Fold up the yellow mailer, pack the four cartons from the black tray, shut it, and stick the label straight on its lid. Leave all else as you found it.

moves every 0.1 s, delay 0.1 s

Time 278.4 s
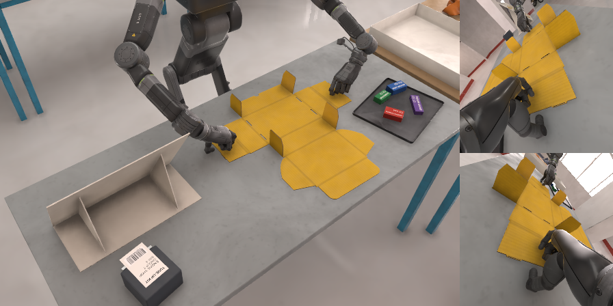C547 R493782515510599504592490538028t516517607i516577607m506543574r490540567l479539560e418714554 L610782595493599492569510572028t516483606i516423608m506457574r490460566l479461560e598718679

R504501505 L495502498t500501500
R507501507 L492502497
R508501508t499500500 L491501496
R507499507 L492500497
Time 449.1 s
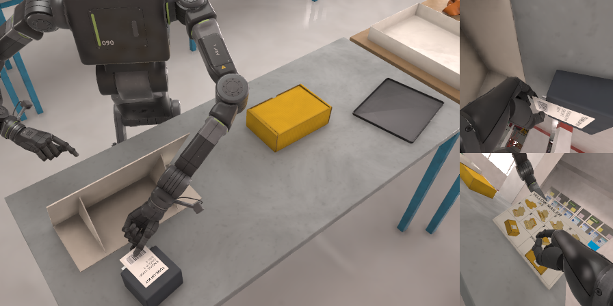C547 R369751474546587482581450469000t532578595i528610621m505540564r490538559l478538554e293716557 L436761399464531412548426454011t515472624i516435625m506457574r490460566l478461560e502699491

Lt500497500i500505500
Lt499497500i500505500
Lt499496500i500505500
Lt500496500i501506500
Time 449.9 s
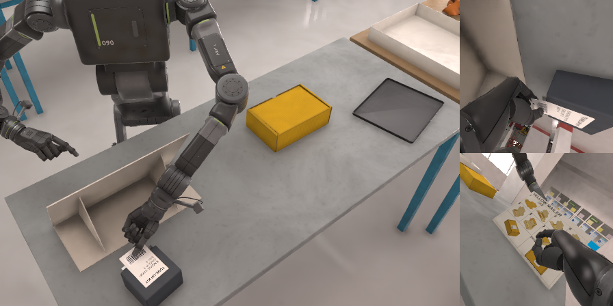C547 R369751474546587482581450469000t532578595i528610621m505540564r490538559l478538554e293716557 L436761399464531412548426454000t515464624i517447626m506457574r490460566l478461560e502699491

Lt501495498i501507497m500500499l501500499
Lt501489496i502513495m500500497r500500497l501500497
L501499501t502484494i503518493
Lt502484494i503516494m500500497r500500497l501500497
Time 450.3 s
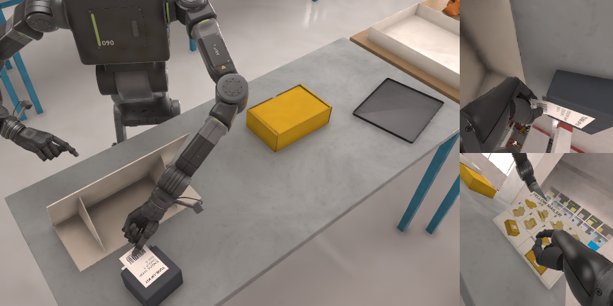C547 R369751474546587482581450469000t532578595i528610621m505540564r490538559l478538554e293716557 L436761399464531412548426454000t515462624i517450625m506457573r490460565l479461559e501699491

Lt503484494m500500497r500500497l501500497
L502496501t503482493i503515493m500500497
L501493501m500500497r500500497l500500498
L501490501m500500497r500499497l500500498
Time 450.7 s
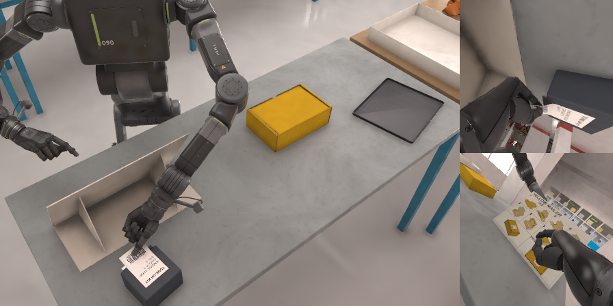C547 R369751474546587482581450469000t532578595i528610621m505540564r490538559l478538554e293716557 L436761399464531412548426454000t514462624i517452625m506457569r490460561l479461555e502699491

L501488501
L501485501m500500497r500499498l500499498
L501483501
L503481500
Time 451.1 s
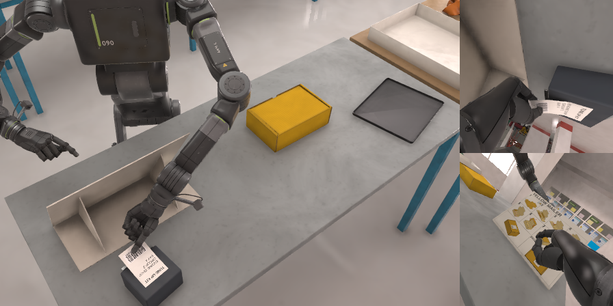C547 R369751474546587482581450469000t532578595i528610621m505540564r490538559l478538554e293716557 L436757399464531412548426453000t514461624i517452625m506457566r490459558l479460553e503696490

L503481499m500499498r499499499l500499499
L503480498
L503478499
L503475499r500499499l500499499
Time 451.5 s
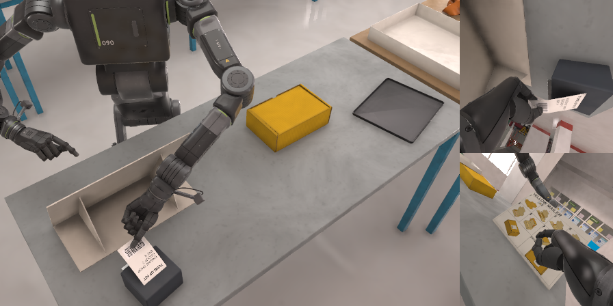C547 R369751474546587482581450469000t532578595i528610621m505540564r490538559l478538554e293716557 L436750398464531412548426454000t514461624i517452625m506456563r490459557l478459552e506692490

L504474499
L504473498
L505473499
L508470503
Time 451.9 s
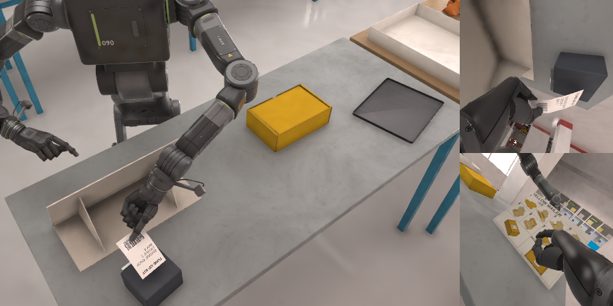C547 R369751474546587482581450469000t532578595i528610621m505540564r490538559l478538554e293716557 L438739397464531412548426454000t514461624i517452625m506456563r490458556l478458551e508686489

L512469508e516479505
L509478507
L504491504
hold
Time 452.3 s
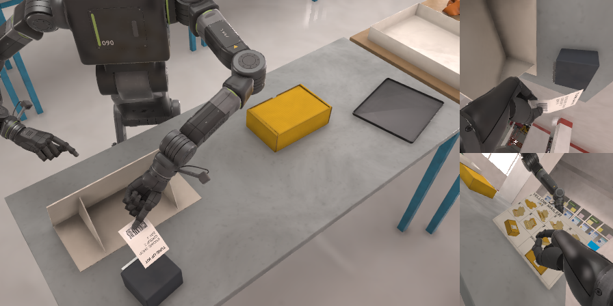C547 R369751474546587482581450469000t532578595i528610621m505540564r490538559l478538554e293716557 L441728399464531412548426454000t514461624i517452625m506456563r490458556l478458551e513679491

L501499500
hold
hold
hold
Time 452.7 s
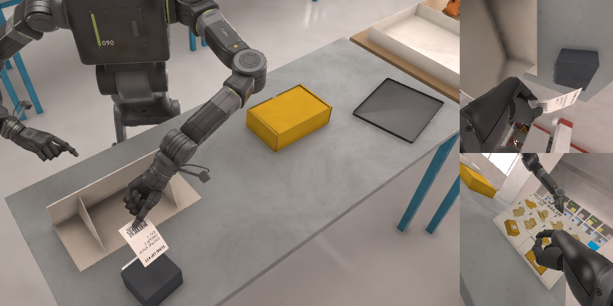C547 R369751474546587482581450469000t532578595i528610621m505540564r490538559l478538554e293716557 L441728399464531412548426454000t514461624i517452625m506456563r490458556l478458551e513679491

B497505506
B491513517
B485523528
Lt504482493i503514494m500499500r500499500 B479532539
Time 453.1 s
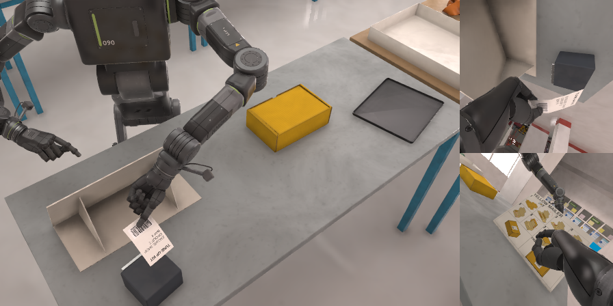C547 R370752474547587483581450469000t532578595i528610621m505540564r490538559l478538554e296716556 L444728400465532412549426454000t514461624i517452625m506456563r490458556l478458551e517679495

B474539549
B470544557
B466549563
B464551566
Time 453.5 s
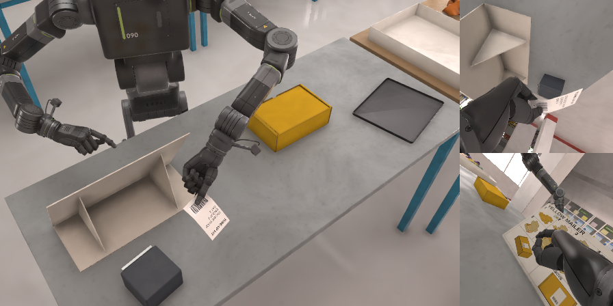C547 R400751482548587490585451482000t532578595i528610621m505540564r490538559l478538554e312716552 L484728421479531407556426462000t515461624i517451625m506455563r490457556l478458551e540679524

B462554569
B462553569
B463551566
B466548562
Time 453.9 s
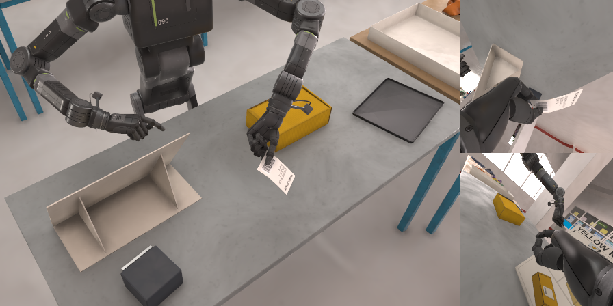C547 R432751498549587499587451498000t532578595i528610621m505540564r490538559l478538554e336716550 L525728452495531405561426473000t515461624i517451625m506455563r490457556l478458551e565679569

B470543555
B475537548
B480530538
B486522527
